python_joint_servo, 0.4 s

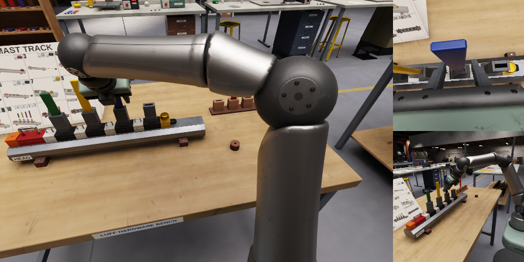R joints -159 -27 -97 91 -62 69 69, 539 286 1026, 61 2 -79, 3 -100 0, 46. Torso joints 310. Base. Head -10 41. Camera 16 136 1330, 74 -13 -66, -17 -99 0
arm.servo_j([-2.766, -0.475, -1.701, 1.588, -1.081, 1.204, 1.199])
arm.gripper.move(0.046)
torso.move(0.310)
base.move(0.000, 0.000, 0.000)
head.move(-0.168, 0.714)

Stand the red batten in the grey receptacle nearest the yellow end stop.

arm.servo_j([-2.753, -0.459, -1.682, 1.584, -1.064, 1.215, 1.191])
